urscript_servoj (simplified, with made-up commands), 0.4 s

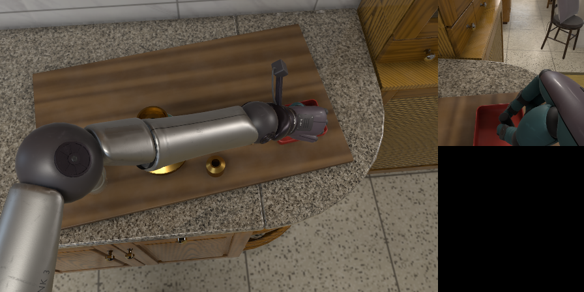R joints 23 85 -51 60 -119 -11 -128, 560 -592 114, 53 -21 -82, -37 -93 0, 3, tips 16 31 124, 16 54 126, 6 45 63, -10 42 56, -22 42 51. Torso joints 899. Camera 201 -293 893, 37 -10 -92, -22 -98 2
servoj([0.4066, 1.4800, -0.8866, 1.0402, -2.0788, -0.1837, -2.2322])
rq_move(246)
set_thumb([0.016, 0.031, 0.124])
set_index([0.016, 0.054, 0.126])
set_middle([0.006, 0.045, 0.063])
set_ring([-0.010, 0.042, 0.056])
set_little([-0.022, 0.042, 0.051])
set_torso([0.899])

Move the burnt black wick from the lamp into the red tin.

servoj([0.4063, 1.5053, -0.8977, 1.0263, -2.0755, -0.1807, -2.2071])
rq_move(255)
set_thumb([0.018, 0.054, 0.115])
set_index([0.021, 0.031, 0.116])
set_ring([-0.010, 0.043, 0.056])
